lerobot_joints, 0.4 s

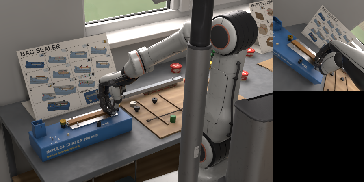R joints -13 -11 136 -1 16 -8, 524 136 100, 7 2 -100, 97 25 7, 12, tips 21 51 176, 34 84 178, 8 84 178, -14 59 82, -30 59 74. Torso joints 388. Base. Camera -729 631 887, 80 -39 -47, -43 -90 1
{"j1.pos": -13.3, "j2.pos": -10.8, "j3.pos": 135.7, "j4.pos": -0.7, "j5.pos": 16.1, "j6.pos": -7.8, "grip.pos": 9, "thumb_x.pos": 21.2, "thumb_y.pos": 50.7, "thumb_z.pos": 176.2, "index_x.pos": 34.3, "index_y.pos": 84.2, "index_z.pos": 177.5, "middle_x.pos": 8.0, "middle_y.pos": 83.6, "middle_z.pos": 177.8, "ring_x.pos": -14.2, "ring_y.pos": 58.6, "ring_z.pos": 82.2, "little_x.pos": -30.4, "little_y.pos": 58.5, "little_z.pos": 74.4, "t1.pos": 388.5, "forward.pos": 0.0, "left.pos": 0.0, "turn_left.pos": 0.0}

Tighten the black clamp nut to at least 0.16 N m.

{"j1.pos": -18.6, "j2.pos": -11.0, "j3.pos": 135.7, "j4.pos": -38.3, "j5.pos": 20.7, "j6.pos": 37.7, "grip.pos": 0, "thumb_x.pos": 24.4, "thumb_y.pos": 79.2, "thumb_z.pos": 165.3, "index_x.pos": 31.0, "index_y.pos": 71.5, "index_z.pos": 173.0, "middle_x.pos": 7.6, "middle_y.pos": 70.1, "middle_z.pos": 171.4, "ring_x.pos": -14.4, "ring_y.pos": 60.8, "ring_z.pos": 79.6, "little_x.pos": -30.3, "little_y.pos": 59.1, "little_z.pos": 72.5, "t1.pos": 388.5, "forward.pos": 0.1, "left.pos": 0.0, "turn_left.pos": 0.0}
